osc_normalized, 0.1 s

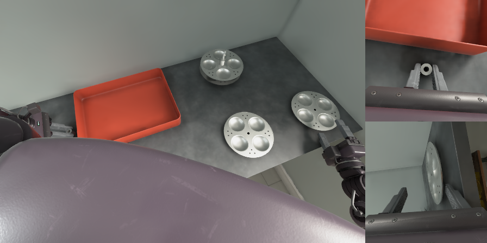R 513 -415 811, 96 24 -17, -17 -4 -99, 78. L 192 516 781, 35 -36 -86, -72 -69 0, 22. Base. Camera 108 21 1367, 42 14 -90, 33 -94 0

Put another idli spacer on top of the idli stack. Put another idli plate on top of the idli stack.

[0.036, 0.005, -0.001, 0.000, 0.000, 0.000, -0.45, 0.000, 0.000, 0.000, 0.000, 0.000, 0.000, 1.00, 0.000, 0.000, 0.000]
